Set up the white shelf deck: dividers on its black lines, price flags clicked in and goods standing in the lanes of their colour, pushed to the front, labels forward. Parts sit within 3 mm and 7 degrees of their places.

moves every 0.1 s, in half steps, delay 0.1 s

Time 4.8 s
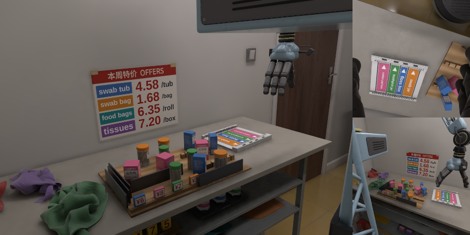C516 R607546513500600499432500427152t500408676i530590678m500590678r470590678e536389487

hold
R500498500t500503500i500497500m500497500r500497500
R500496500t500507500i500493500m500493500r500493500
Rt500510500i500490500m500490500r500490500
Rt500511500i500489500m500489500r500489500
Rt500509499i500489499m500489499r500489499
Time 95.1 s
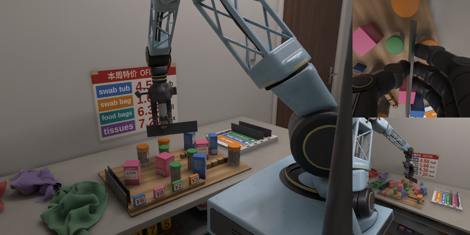C516 R488580509503600501474500597000t500488675i530510678m500510677r470509678e512447415

R607500552498434502500
R604500550498436502500
R604502550498438502500
R605500552498438502500e556498552
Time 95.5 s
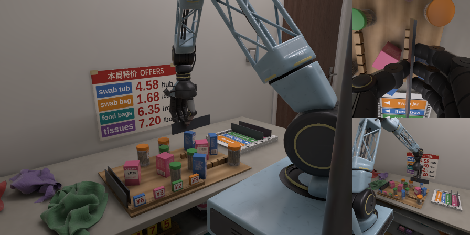C516 R511580520500600499432500574000t500488675i530510678m500510677r470509678e526445427

R605500552500436502500e554502550
R602502551500436502500e558504550
R604502550500436502500e562506551
R606502550500436504500e562508551
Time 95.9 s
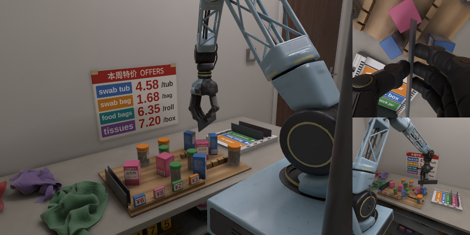C516 R533580531498600498406499535000t500488675i530510678m500510677r470509678e538446438

R604500550500436504500e562510549
R604500550500438504500e564514549
R605502552502436504500e566518549
R607508552503436506500e568522551
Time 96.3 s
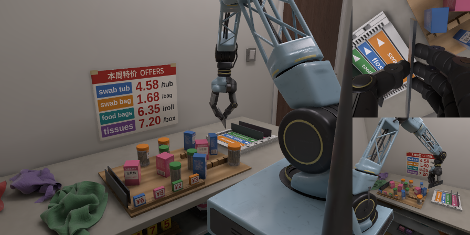C516 R555581542496600496401496489000t500488675i530510678m500510677r470509678e552448449

R602518549503438506500e566528553
R587544540502448504500
R562564529502462502500
R532562516502478502500
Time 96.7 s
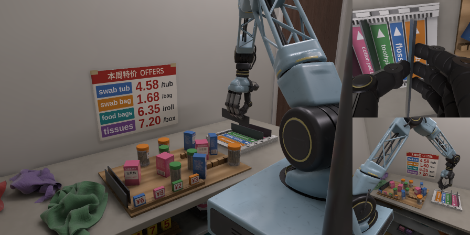C516 R575587551494600495414492450000t500488675i530510678m500510677r470509678e564456461

R511544507
R500520500
hold
hold
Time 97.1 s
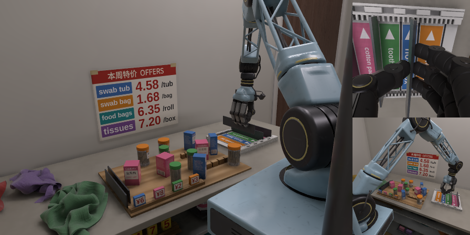C516 R578595553493600495417492444000t500488675i530510678m500510677r470509678e566458464

hold
R511518511502498502500
R522536520503496506500
R522546516503498506500
